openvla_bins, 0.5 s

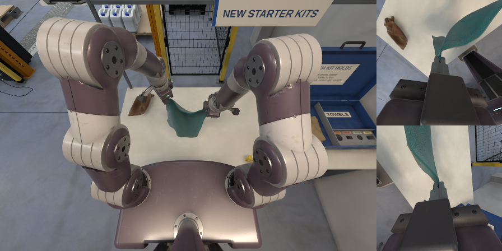R 102 -77 747, -10 6 99, 13 -99 7, 2. L -105 -116 698, 3 33 94, 59 76 -29, 3. Base. Head 0 62. Camera 1829, 0 -47 -88

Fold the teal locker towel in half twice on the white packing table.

132 122 117 102 133 116 0 122 134 135 129 145 180 0 128 128 128 128 128
